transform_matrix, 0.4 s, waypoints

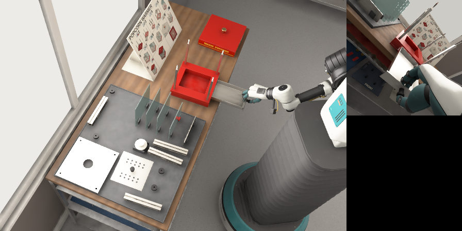R 200 -370 33, 10 -25 -96, 87 -45 21, 16, tips 16 31 125, 25 62 125, 6 62 125, -10 43 56, -22 42 51. Base. Camera 858 590 1583, -14 -50 -86, -99 14 8
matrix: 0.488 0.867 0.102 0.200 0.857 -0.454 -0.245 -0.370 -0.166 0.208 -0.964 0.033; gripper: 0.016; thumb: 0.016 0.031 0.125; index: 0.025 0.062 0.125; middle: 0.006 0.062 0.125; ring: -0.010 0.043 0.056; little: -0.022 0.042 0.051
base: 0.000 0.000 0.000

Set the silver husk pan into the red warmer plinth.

matrix: 0.489 0.865 0.107 0.242 0.856 -0.453 -0.249 -0.391 -0.167 0.213 -0.963 0.033; gripper: 0.001; thumb: 0.020 0.061 0.113; index: 0.022 0.047 0.119; middle: 0.005 0.045 0.116; ring: -0.011 0.042 0.056; little: -0.021 0.041 0.052
